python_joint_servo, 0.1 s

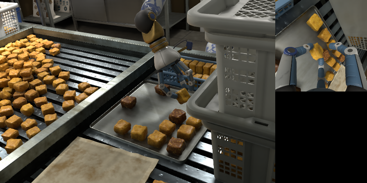R joints 39 49 45 79 4 59 -30, 621 27 80, 11 56 -82, 91 27 31, 50, tips 0 -33 147, 29 16 146, -28 17 147. Torso joints 388. Base. Camera 1372 419 590, -68 -52 -51, -56 82 -10
arm.servo_j([0.675, 0.850, 0.778, 1.384, 0.063, 1.023, -0.522])
arm.gripper.move(0.050)
arm.move_thumb(0.000, -0.033, 0.147)
arm.move_index(0.029, 0.016, 0.146)
arm.move_middle(-0.028, 0.017, 0.147)
torso.move(0.388)
base.move(0.000, 0.000, 0.000)

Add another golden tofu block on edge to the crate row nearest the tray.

arm.servo_j([0.839, 0.800, 0.886, 1.474, 0.103, 1.042, -0.623])
arm.gripper.move(0.047)
arm.move_thumb(0.000, -0.031, 0.147)
arm.move_index(0.029, 0.016, 0.147)
arm.move_middle(-0.027, 0.015, 0.147)
